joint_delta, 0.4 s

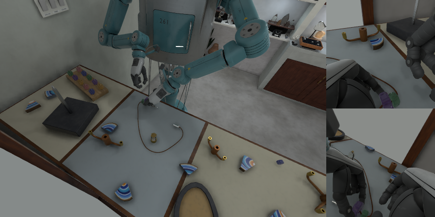R joints 15 31 -54 135 -11 -85 80, 370 -85 905, 17 31 -94, 97 -23 11, 7, tips 18 31 106, 18 63 108, 6 43 74. L joints 87 17 -129 99 14 -22 139, 405 -51 850, -31 -53 -79, -94 29 17, 17, tips 15 -25 124, 15 -70 125, 7 -44 65. Torso joints 353. Base. Camera 895 113 1415, -63 -10 -77, -23 97 6

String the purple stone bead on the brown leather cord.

R478525552517579524540501t500500500i500500500m500500500 L556399456481657453433485t500495499i500505499m500500500 B500500500
